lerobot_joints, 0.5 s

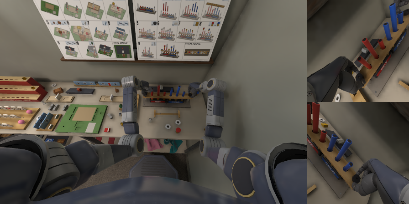R joints 22 29 -12 82 22 -76 -26, 574 -255 110, 0 0 -100, 95 30 0, 12, tips 15 28 124, 15 67 125, 7 43 74, -10 40 66, -21 39 59. L joints -39 34 42 82 -6 -74 -27, 575 75 111, 0 0 -100, -93 37 0, 10, tips 22 -30 124, 15 -64 125, 6 -45 63, -10 -43 56, -22 -41 51. Torso joints 651. Base. Camera 105 0 700, 56 2 -83, 3 -100 0
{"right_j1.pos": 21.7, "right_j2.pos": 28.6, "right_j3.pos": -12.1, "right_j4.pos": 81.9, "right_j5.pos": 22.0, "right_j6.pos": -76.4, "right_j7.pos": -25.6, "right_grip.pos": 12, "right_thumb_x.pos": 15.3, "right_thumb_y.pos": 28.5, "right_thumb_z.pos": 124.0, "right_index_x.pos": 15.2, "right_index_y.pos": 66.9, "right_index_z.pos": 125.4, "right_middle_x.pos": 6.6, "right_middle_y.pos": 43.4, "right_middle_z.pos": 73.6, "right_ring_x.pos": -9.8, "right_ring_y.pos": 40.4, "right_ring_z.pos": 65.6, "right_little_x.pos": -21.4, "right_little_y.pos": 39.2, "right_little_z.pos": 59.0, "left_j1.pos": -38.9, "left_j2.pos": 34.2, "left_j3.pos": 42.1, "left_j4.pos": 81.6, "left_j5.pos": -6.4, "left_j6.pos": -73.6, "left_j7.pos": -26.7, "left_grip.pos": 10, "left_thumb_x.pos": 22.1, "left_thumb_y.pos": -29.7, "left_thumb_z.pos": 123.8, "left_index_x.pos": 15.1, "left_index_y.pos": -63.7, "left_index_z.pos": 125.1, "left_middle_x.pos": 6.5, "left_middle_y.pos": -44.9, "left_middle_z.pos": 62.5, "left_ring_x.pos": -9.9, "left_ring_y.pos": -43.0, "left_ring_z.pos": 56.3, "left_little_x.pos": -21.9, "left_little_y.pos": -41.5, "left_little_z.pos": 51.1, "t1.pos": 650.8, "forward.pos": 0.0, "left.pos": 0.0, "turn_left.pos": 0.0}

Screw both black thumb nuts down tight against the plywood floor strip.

{"right_j1.pos": 17.7, "right_j2.pos": 25.8, "right_j3.pos": -11.9, "right_j4.pos": 85.8, "right_j5.pos": 9.4, "right_j6.pos": -74.4, "right_j7.pos": -6.5, "right_grip.pos": 0, "right_thumb_x.pos": 18.3, "right_thumb_y.pos": 58.5, "right_thumb_z.pos": 112.0, "right_index_x.pos": 21.2, "right_index_y.pos": 33.8, "right_index_z.pos": 111.4, "right_middle_x.pos": 6.6, "right_middle_y.pos": 43.5, "right_middle_z.pos": 68.3, "right_ring_x.pos": -9.8, "right_ring_y.pos": 40.3, "right_ring_z.pos": 60.2, "right_little_x.pos": -20.4, "right_little_y.pos": 40.3, "right_little_z.pos": 54.7, "left_j1.pos": -38.6, "left_j2.pos": 34.2, "left_j3.pos": 42.1, "left_j4.pos": 81.6, "left_j5.pos": -6.3, "left_j6.pos": -73.8, "left_j7.pos": -27.3, "left_grip.pos": 0, "left_thumb_x.pos": 8.9, "left_thumb_y.pos": -59.7, "left_thumb_z.pos": 110.8, "left_index_x.pos": 21.1, "left_index_y.pos": -32.0, "left_index_z.pos": 110.2, "left_middle_x.pos": 6.4, "left_middle_y.pos": -44.6, "left_middle_z.pos": 63.0, "left_ring_x.pos": -10.0, "left_ring_y.pos": -43.2, "left_ring_z.pos": 56.1, "left_little_x.pos": -21.4, "left_little_y.pos": -41.1, "left_little_z.pos": 50.6, "t1.pos": 650.8, "forward.pos": 0.0, "left.pos": 0.0, "turn_left.pos": 0.0}
